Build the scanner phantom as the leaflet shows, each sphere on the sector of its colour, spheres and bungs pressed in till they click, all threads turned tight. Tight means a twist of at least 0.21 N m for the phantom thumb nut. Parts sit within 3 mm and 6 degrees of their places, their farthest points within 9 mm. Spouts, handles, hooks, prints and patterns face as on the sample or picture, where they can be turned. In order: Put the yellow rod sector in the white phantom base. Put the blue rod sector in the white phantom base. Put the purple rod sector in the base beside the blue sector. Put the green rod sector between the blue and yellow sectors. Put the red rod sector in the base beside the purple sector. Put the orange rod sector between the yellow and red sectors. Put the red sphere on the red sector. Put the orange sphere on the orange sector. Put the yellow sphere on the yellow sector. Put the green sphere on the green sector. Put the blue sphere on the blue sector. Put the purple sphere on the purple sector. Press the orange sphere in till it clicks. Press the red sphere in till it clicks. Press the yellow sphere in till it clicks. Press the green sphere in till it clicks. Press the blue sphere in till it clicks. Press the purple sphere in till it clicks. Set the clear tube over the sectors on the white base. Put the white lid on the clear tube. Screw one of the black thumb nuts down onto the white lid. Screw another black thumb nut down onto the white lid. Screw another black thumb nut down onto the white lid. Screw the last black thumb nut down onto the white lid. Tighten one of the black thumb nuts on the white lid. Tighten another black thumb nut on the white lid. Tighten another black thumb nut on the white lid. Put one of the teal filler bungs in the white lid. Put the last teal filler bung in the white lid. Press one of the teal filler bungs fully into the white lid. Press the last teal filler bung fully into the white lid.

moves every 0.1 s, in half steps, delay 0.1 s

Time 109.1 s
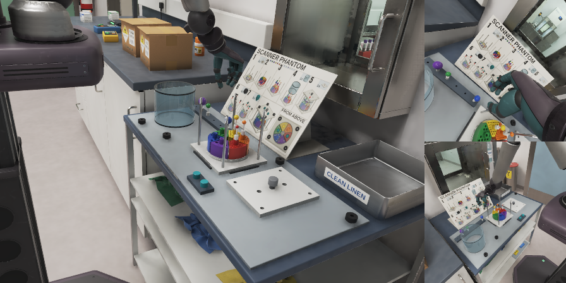C526 R516586535502600502583497556024t515527624i524566625m506566625r490540566l478539559e456459498

R466520612497548503500
R463522619498550502500
R462528621498554502500
R464552606498556502500
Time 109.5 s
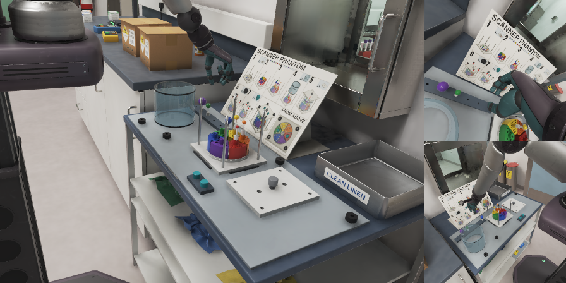C526 R510591555499600500596501527024t515527624i524566625m506566625r490540566l478539559e423482521

R471578580498558502500
R483594543498552502500
R493594514501544504500
R498574498501532504500
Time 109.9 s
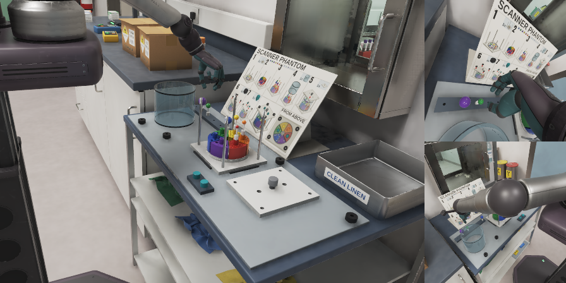C526 R505604569497600500600503494024t515527624i524566625m506566625r490540566l478539559e414511526

R499554496500522502500
R500528498
hold
hold
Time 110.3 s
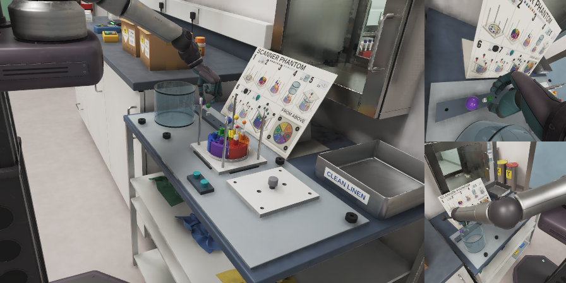C526 R505614569496600500598504481024t515527624i524566625m506566625r490540566l478539559e416518526

R499498496
hold
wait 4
R499514496
R499530494
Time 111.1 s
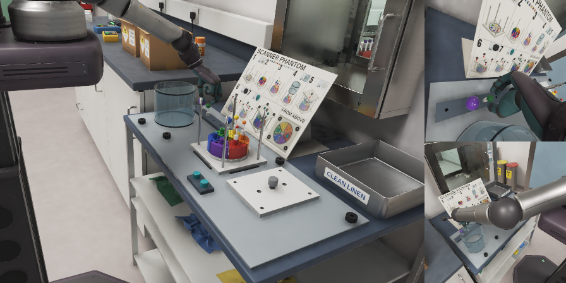C526 R505614568496600500598504481024t515527624i524566625m506566625r490540566l478539559e416518526

R498544492
R499548494
R499544496
R499538496
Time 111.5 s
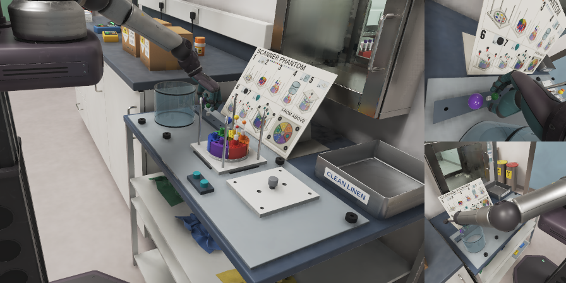C526 R505623568496600500598504481024t515527624i524566625m506566625r490540566l478539559e418524525

R498522498502500500500
hold
hold
R500498498
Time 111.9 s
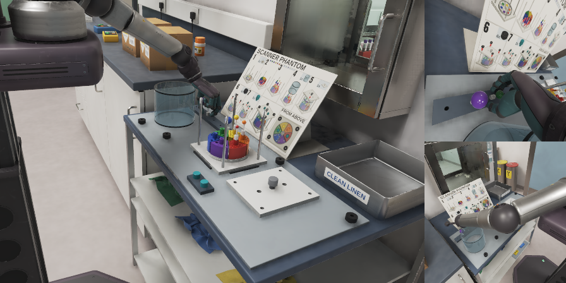C526 R505626568496600501598504481024t515527624i524566625m506566625r490540566l478539559e418527525

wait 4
R499498496
hold
hold
hold
Rt500505500i500495500m500495500
hold
Rt500505500i500495500m500495500
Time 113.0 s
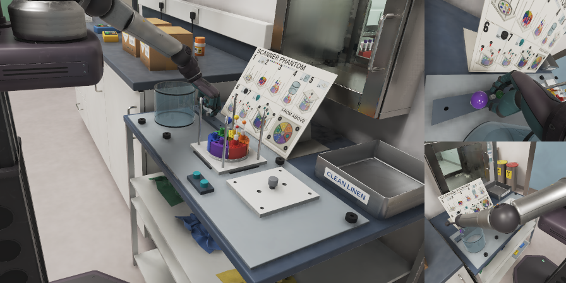C526 R505626568496600501598504481017t515531624i524563625m506562626r490540566l478539559e418527525

Rt500504500i500495500m500494500
Rt500504500i500495500m500495500
Rt500504500i500495500m500494500
Rt500504500i500494500m500494500
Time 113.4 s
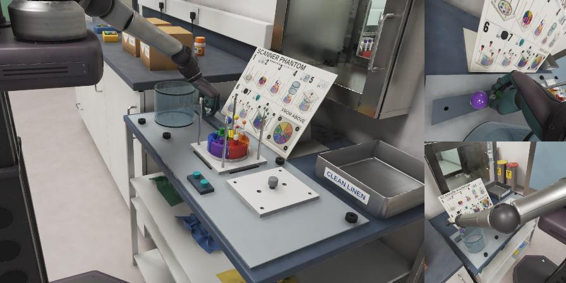C526 R505626568496600501598504481007t515535625i524557626m506556626r490540566l478539559e418527525

Rt500499500i500499500m500497500
Rt501507498i499497499m500498498r500500499
Rt501514495i498494497m500495496r500500497l501501498
Rt502519493i498492496m500493495
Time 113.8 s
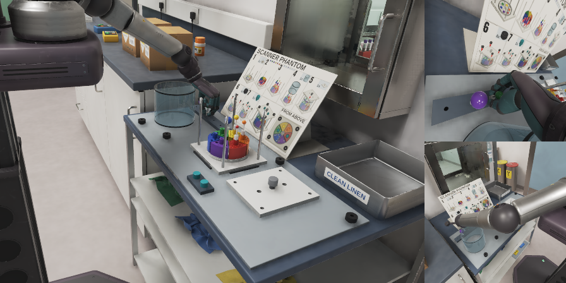C526 R505626568496600501598504481004t515536624i524556626m506554625r490540565l479539559e418527525

Rt502517494r500500497l501501497
R500486498i498490496m499492496r500500497
R500466498500502500500i498490497r500500497l500500498
R500438498500508500500r500500497l500500498
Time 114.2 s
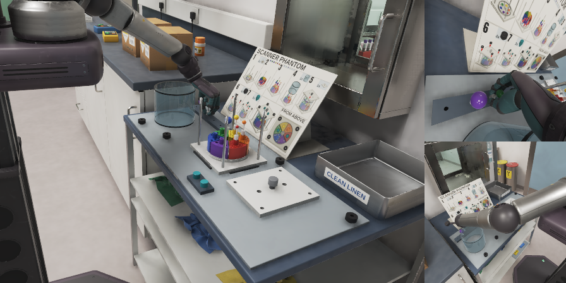C526 R505624568496600501598504481003t515538624i524556625m506554625r490540561l479540556e418525525

R499414496500518500500
R499398488500528500500r500501497l500501498
R504390472500536500500
R509400447500540500500i497490496m500494497r500501498l500501498
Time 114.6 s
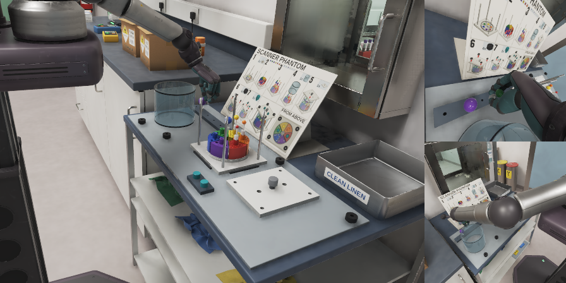C526 R505608566496600502594504467002t515538624i524556626m506553625r490541558l478541553e415515526

R514426415500542500500e483456498
R516454390500542500500
R518470377500542500500r500501499l500501499
R519476375500540500500
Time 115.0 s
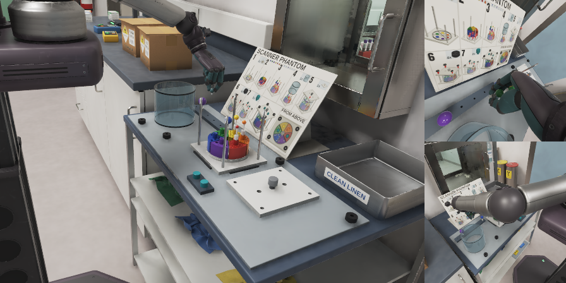C526 R509597549497600503582504443002t516538624i524557626m506553624r490542557l478542552e413507526

R521478372500540500500
R521480372498540500500e512484499
R521480372498540500500e518488500
R519484375498538500500e525494501
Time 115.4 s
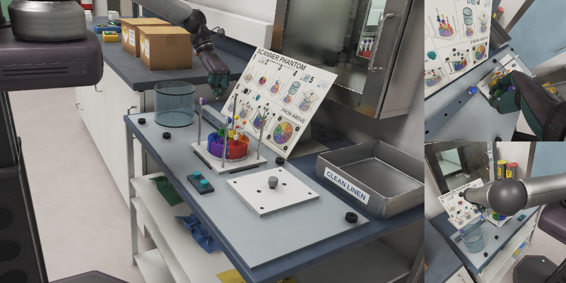C526 R513594527498600503566504425002t516538624i524557626m506553624r490542556l478542551e415503526

R520494377500538500500
R517518392500534500500
R511550422500524498500
R506566452500514498500
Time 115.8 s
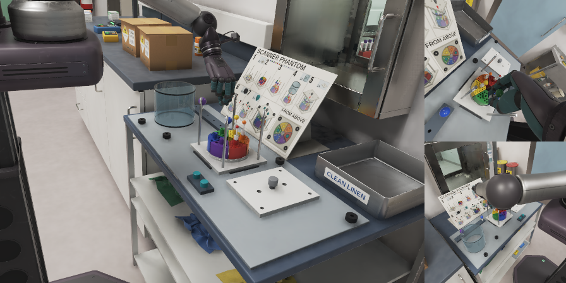C526 R516596508499600504549504413002t516538624i524557626m506553624r490542556l478542551e422504526

R503562477t500515494i498489495m500495498r499501499
R500542492500502500500
R499522496
hold
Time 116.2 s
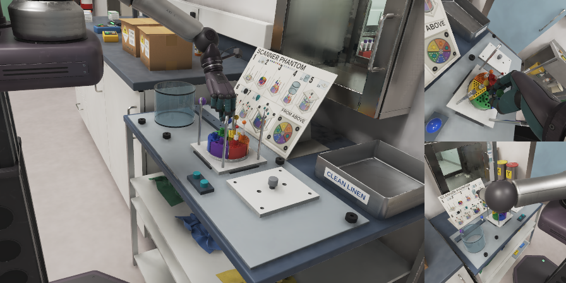C526 R517605505499600504546504411002t515538624i525556625m507554625r490543556l478542551e424509526

hold
hold
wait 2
Rt502515495m499494497
hold
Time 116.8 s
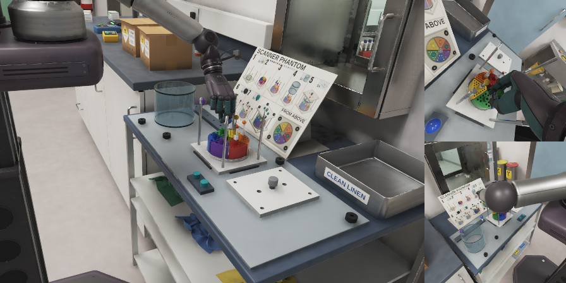C526 R517605505499600504546504412002t515538624i525555625m507554625r490543556l478542551e424509526

hold
R498502500494500499500
R498508502487500499500
R498512502485500499500
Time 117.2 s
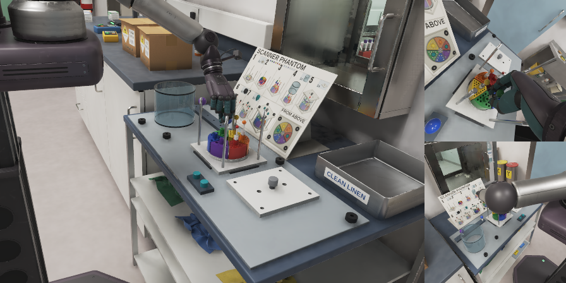C526 R517606505499600500546500411002t515538624i525555625m506554625r490543556l478542551e424511526

R498514500487500499500
R500514500
R498516498
R500516498t503515494
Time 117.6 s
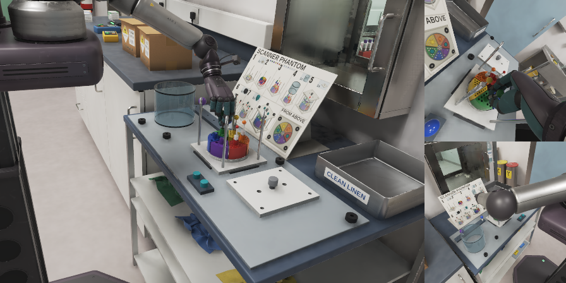C526 R517609506500600494546495412002t515538624i525555625m506554625r490543556l478542551e423516526

R500514498500500500500
hold
hold
hold
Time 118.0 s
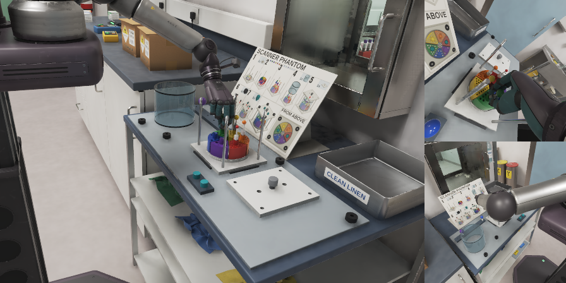C526 R517611506500600494546495412002t515538623i525556625m506553625r490543556l478542551e424517526

hold
hold
R498502498
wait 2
R500500498t503511496i497492497m500496498
Rt501504499i499497499m500499499
Rt500499500i500501500m500501500
Rt500497500i501503500m500503500
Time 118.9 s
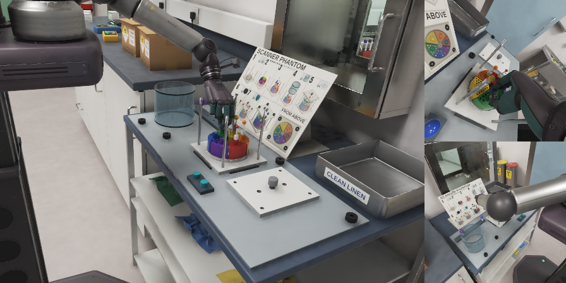C526 R517611506500600494546495412004t515537624i525557625m506554625r490543556l478542551e424518526

Rt500495500i500505500m500505500
Rt500489500i500509499m500513500r500498504l501498503
Rt500493501i499508500m500514501r500499504l501497504
Ri499504500m500507500r500498507l500499503
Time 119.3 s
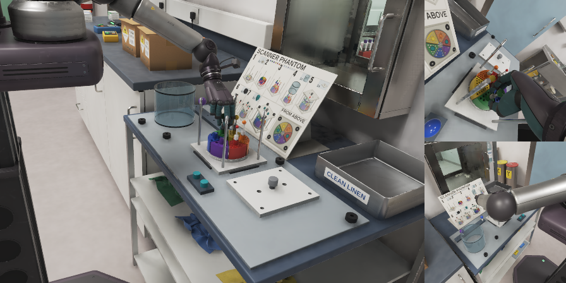C526 R517611506500600494546495412023t515528624i525566625m506567625r490541559l478540554e424518526

Rm500501500l501498503
R498494498t500496500i499503500m500501500r500500504l501498503
R498474498r500500502l501499503
R500450498r500500502e486474501
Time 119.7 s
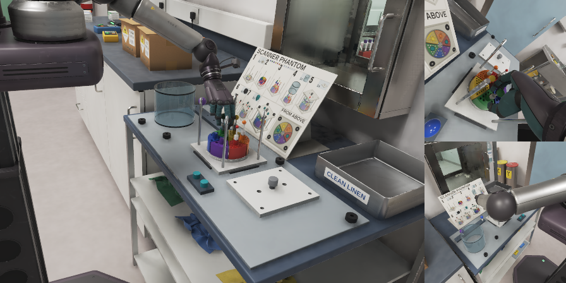C526 R516610506500600494546495412029t515525624i524569625m506569625r490540564l479538558e424517526

R500420498r500500502
R500398502500498500500l500500501
R505390521500492500500
R512394546500482498500
